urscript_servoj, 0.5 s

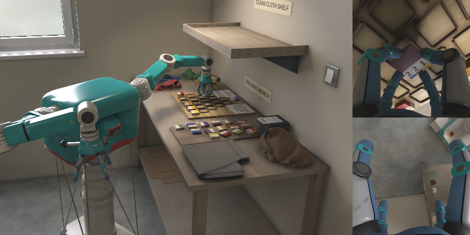R joints 87 81 -56 112 108 -102 -35, 419 -317 956, 0 1 -100, 0 100 1, 126, tips 0 -73 123, 72 0 123, 0 72 123, -72 0 123. L joints 103 130 -123 48 -66 84 -102, 67 845 866, 0 0 -100, 81 -58 1, 41, tips 0 27 123, 28 0 123, 0 -28 123, -27 0 123. Torso joints 297. Base. Camera 1366 -1002 1623, -59 71 -38, 77 64 1
servoj([1.5154, 1.4072, -0.9690, 1.9582, 1.8842, -1.7777, -0.6180]) # right
rq_move(0) # right
set_thumb([0.000, -0.073, 0.123]) # right
set_index([0.072, 0.000, 0.123]) # right
set_middle([0.000, 0.072, 0.123]) # right
set_ring([-0.072, 0.000, 0.123]) # right
servoj([1.7897, 2.2669, -2.1441, 0.8380, -1.1558, 1.4740, -1.7888]) # left
rq_move(172) # left
set_thumb([0.000, 0.027, 0.123]) # left
set_index([0.028, 0.000, 0.123]) # left
set_middle([0.000, -0.028, 0.123]) # left
set_ring([-0.027, 0.000, 0.123]) # left
set_torso([0.297])
set_base([0.000, 0.000, 0.0000])

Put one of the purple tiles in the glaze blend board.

servoj([1.8540, 2.2423, -2.2587, 0.7672, -1.1118, 1.4438, -1.8585]) # left
rq_move(203) # left
set_thumb([0.000, 0.016, 0.119]) # left
set_index([0.014, 0.001, 0.119]) # left
set_middle([-0.002, -0.013, 0.118]) # left
set_ring([-0.012, 0.001, 0.118]) # left
set_base([0.000, 0.000, 0.0006])
